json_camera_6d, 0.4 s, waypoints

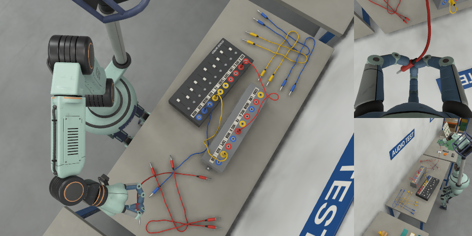R -112 276 829, 66 39 64, 74 -46 -49, 8, tips 0 -16 131, 8 7 130, -6 6 131. Base. Camera 2143, 0 -21 -98
{"arm": {"position": [-0.112, 0.276, 0.829], "rotation": [-0.106, -0.802, 0.588, 0.744, -0.457, -0.488], "gripper": 0.008, "thumb": [0.000, -0.016, 0.131], "index": [0.008, 0.007, 0.130], "middle": [-0.006, 0.006, 0.131]}, "base": [0.000, 0.000, 0.000]}

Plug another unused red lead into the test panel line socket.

{"arm": {"position": [-0.106, 0.219, 0.790], "rotation": [0.013, -0.949, 0.315, 0.523, -0.262, -0.811], "gripper": 0.001, "thumb": [0.000, 0.000, 0.120], "index": [-0.002, -0.008, 0.117], "middle": [-0.002, -0.007, 0.123]}, "base": [0.000, 0.000, 0.000]}
